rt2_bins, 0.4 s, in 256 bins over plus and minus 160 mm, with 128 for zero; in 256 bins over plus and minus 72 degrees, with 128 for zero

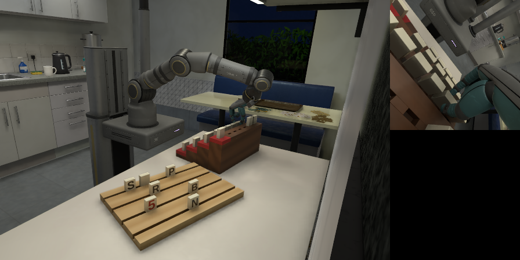R 485 116 975, 3 21 -98, -99 15 0, 10, tips 13 23 105, 13 54 106, 6 37 61. Base. Camera 848 -833 1274, -49 81 -32, 85 52 4

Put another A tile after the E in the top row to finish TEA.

0 128 128 133 128 128 128 221 128 129 127 129 127 127 128 128 129 128 128 128
